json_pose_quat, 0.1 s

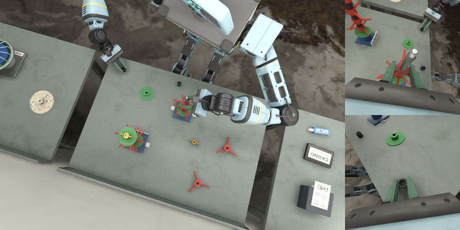R 404 -297 820, 18 69 -70, 97 -26 0, 22. L 430 115 985, 18 -69 -71, -97 -25 0, 35. Camera 686 201 1960, -18 -11 -98, -53 85 0
{"right": {"position": [0.404, -0.297, 0.820], "rotation": [0.234, -0.732, -0.563, -0.304], "gripper": 0.022}, "left": {"position": [0.430, 0.115, 0.985], "rotation": [0.234, 0.731, -0.564, 0.304], "gripper": 0.035}}

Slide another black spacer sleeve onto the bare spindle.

{"right": {"position": [0.404, -0.297, 0.819], "gripper": 0.000}, "left": {"position": [0.430, 0.115, 0.973], "gripper": 0.000}}
